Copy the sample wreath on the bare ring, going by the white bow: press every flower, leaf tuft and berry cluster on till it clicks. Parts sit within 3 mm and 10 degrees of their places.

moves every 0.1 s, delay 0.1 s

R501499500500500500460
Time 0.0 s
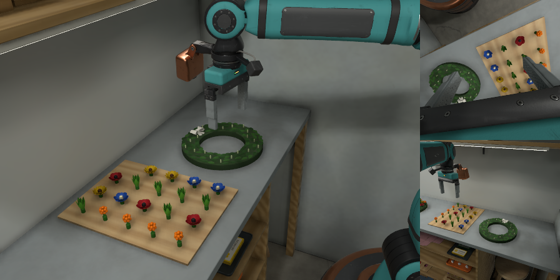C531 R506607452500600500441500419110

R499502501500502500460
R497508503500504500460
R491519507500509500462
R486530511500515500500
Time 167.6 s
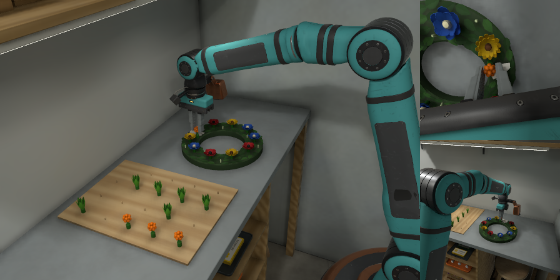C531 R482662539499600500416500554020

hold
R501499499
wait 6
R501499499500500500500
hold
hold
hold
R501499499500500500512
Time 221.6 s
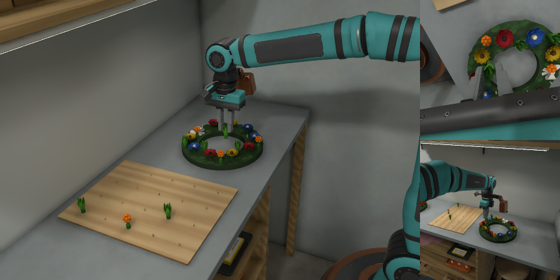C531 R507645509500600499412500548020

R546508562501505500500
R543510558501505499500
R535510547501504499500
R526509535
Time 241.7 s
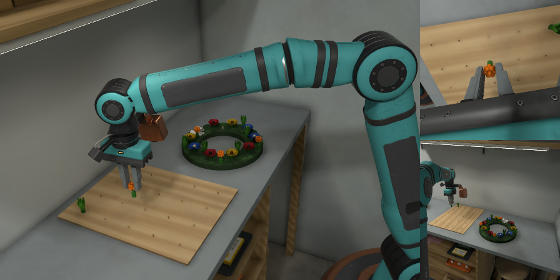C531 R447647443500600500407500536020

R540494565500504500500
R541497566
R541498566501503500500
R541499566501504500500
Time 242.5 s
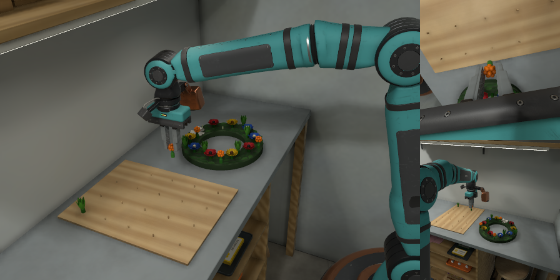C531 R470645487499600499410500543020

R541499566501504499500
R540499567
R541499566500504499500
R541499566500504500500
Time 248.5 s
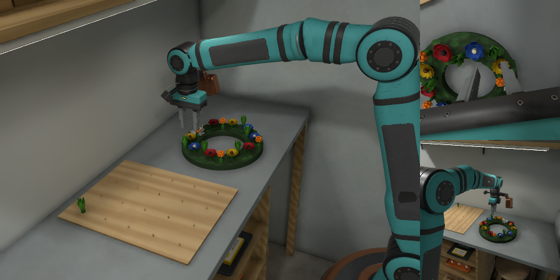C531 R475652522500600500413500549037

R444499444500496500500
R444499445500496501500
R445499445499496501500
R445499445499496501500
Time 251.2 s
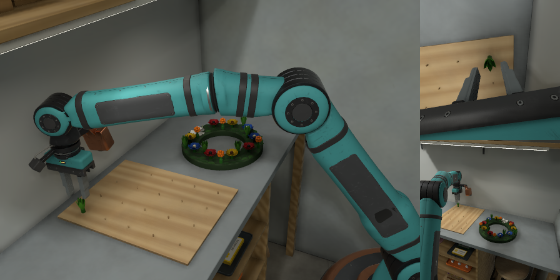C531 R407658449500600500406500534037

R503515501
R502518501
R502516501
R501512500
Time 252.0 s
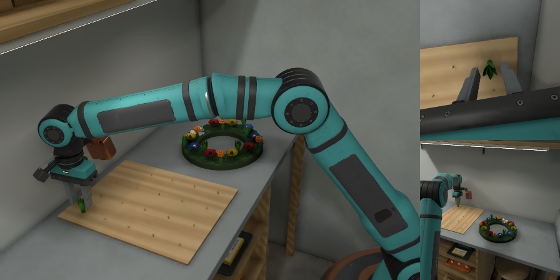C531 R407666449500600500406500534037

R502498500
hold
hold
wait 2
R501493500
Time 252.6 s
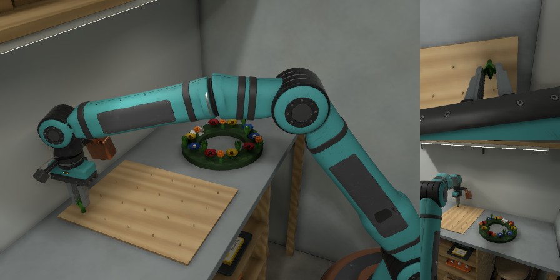C531 R408666449500600500406500534020

R501487500
R501476500
R502467502
R507457507
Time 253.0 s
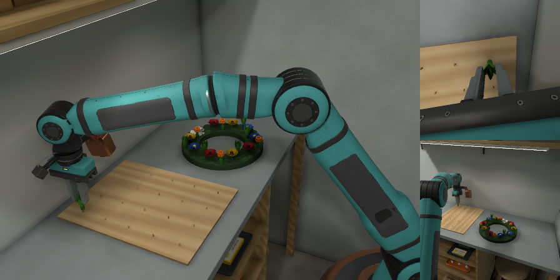C531 R408660449500600500406500534020

R514452516499501500500
R525456530499502500500
R535466542500503500500
R543479551500504500500
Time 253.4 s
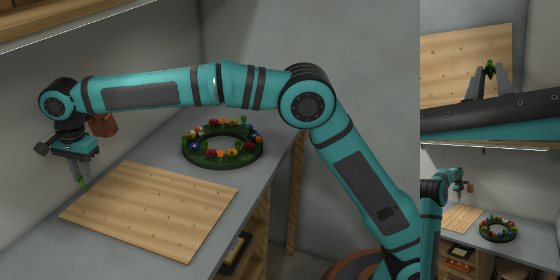C531 R413648456500600500406500535020

R547488556500504500500
R549494558500504500500
R549497558500504500500
R549498559501504500500
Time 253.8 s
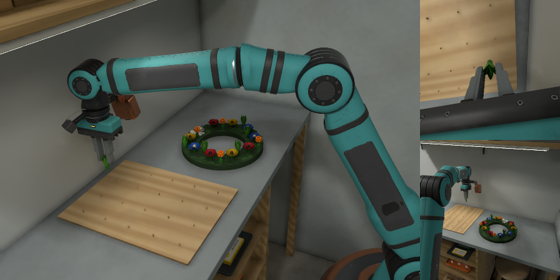C531 R426645474500600499408500539020

R549498559501504500500
R549498559
R549498558501503500500
R549498558501503500500
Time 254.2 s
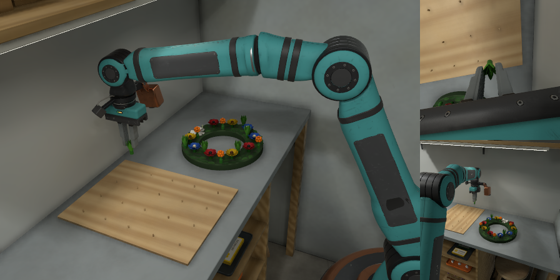C531 R438645491499600500409500542020

R549499558500504499500
R550498559500504499500
R549499559500504499500
R550499559501504500500
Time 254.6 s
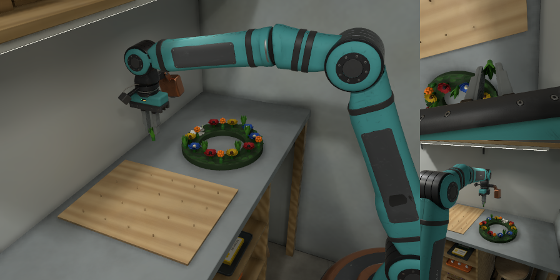C531 R453645512500600499411500546020

R549498558501504500500
R549499559501504500500
R549500559500504500500
R549502559
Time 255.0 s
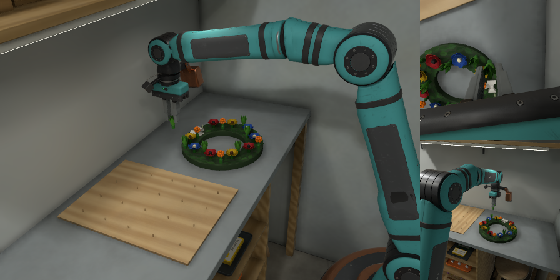C531 R465645528500600500413500549020

R548503558501503500500
R546507555501503500500
R542509550501503499500
R534510540500503499500
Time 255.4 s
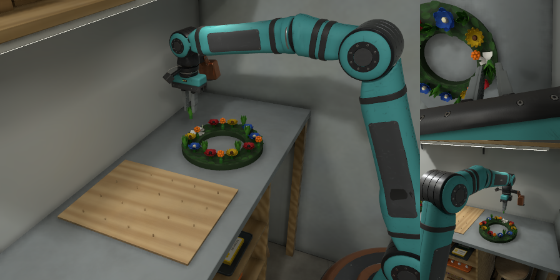C531 R478647547499600500415500552020

R525508529
R516504517
R508501508501501500500
R504499503
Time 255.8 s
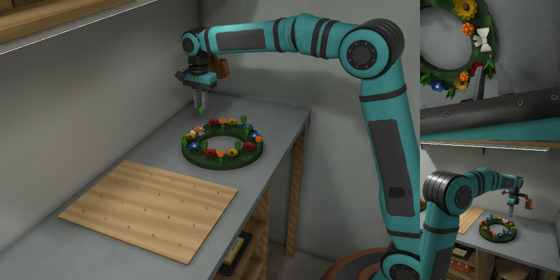C531 R486650556500600499416500554020

hold
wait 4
R500499499
R500499498
hold
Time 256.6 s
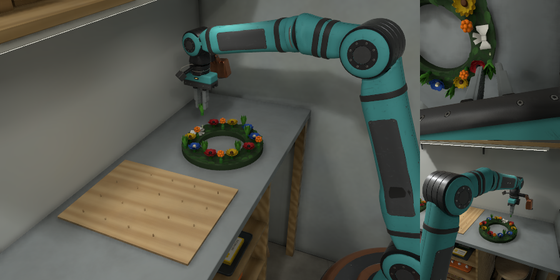C531 R486650557500600500416500554020

hold
R500499499
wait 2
R500505499
R500511500
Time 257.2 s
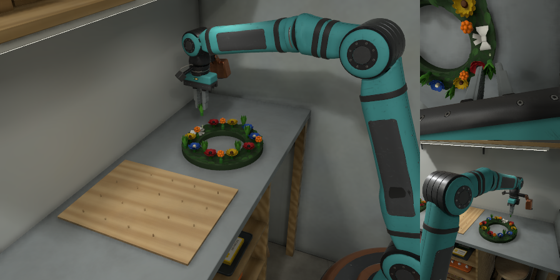C531 R486650557500600500416500554020

R500519500
R501524500
R501522499
R501517499
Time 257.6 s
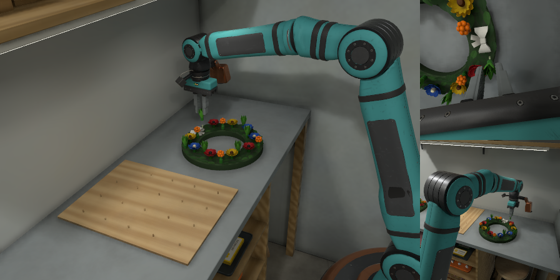C531 R486656557500600500416500554020

R501515499
R500515499
R500516500
R500515499
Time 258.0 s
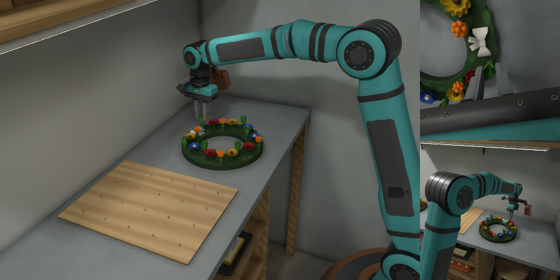C531 R486661557500600500416500554020

R501511499
R500508499
R500503499
R500499499
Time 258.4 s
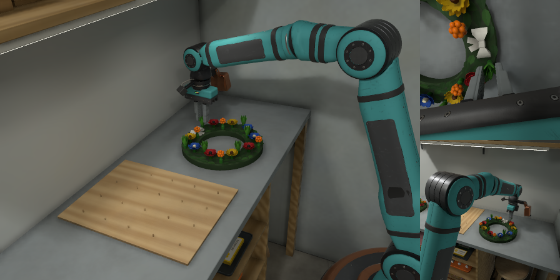C531 R486662557499600500416499554020

hold
R501498499
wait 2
R501498499500500500512
hold
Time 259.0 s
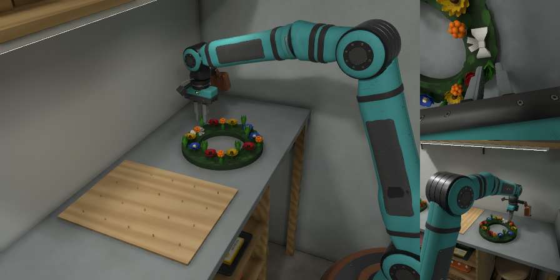C531 R486662557500600500416500554020

hold
hold
R500498499
R500492499
R500484499
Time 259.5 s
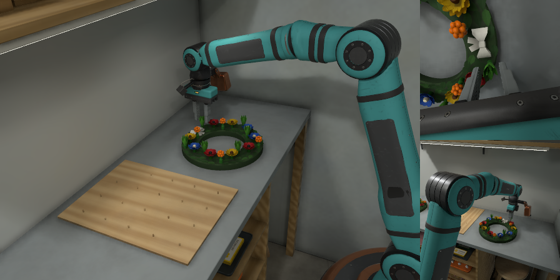C531 R486662557500600500416500554032

R501468499
R503454498
R512445490
R523444480
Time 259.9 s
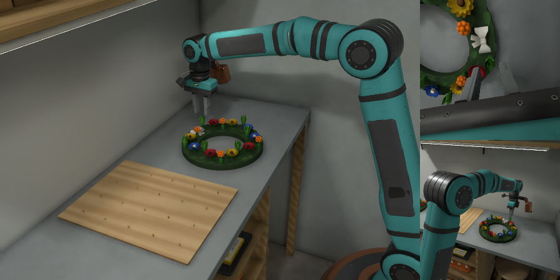C531 R486651556500600500416500554032

R535452469
R544462460500500500540
R550473455500500500540
R554480452500500500540
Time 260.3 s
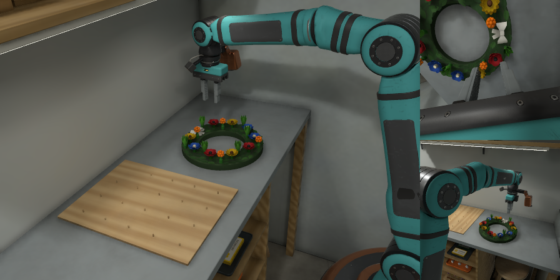C531 R499638547500600500416500554058

R555484451500499500532
R556486451
R556487450
R556487450
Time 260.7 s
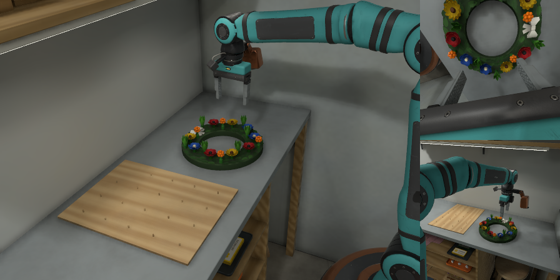C531 R514634534499600501416499554090

R556487450
R555487451
R553488453
R549489457
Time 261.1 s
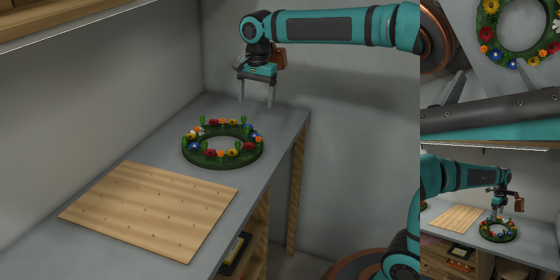C531 R532630520499600501416499554090

R539491465
R529493474
R518495484
hold
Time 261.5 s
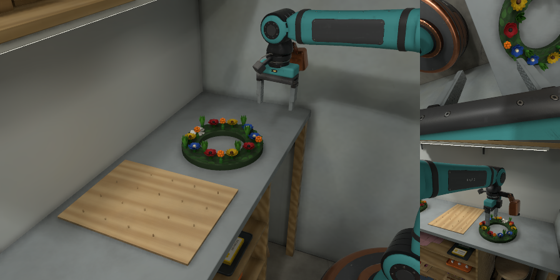C531 R544628510499600501416499554090

hold
hold
R501499499
hold
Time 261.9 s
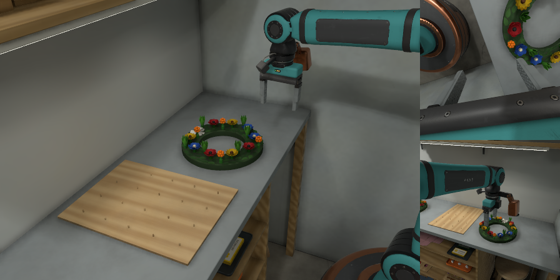C531 R545627509500600500416500554090

hold
hold
hold
hold
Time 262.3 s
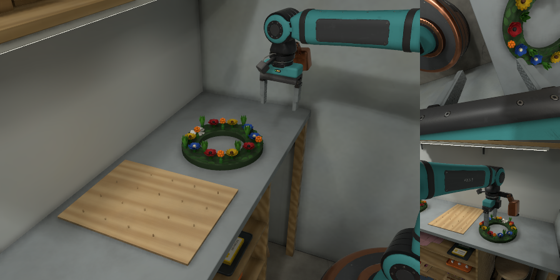C531 R545627509500600500416500554090

hold
hold
hold
hold
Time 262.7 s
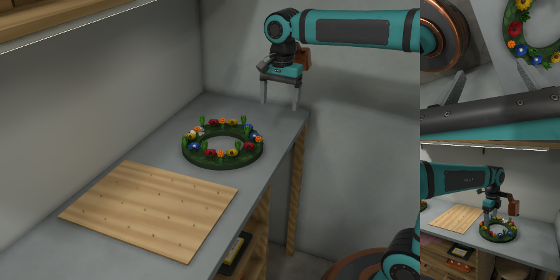C531 R545627509500600500416500554090

done
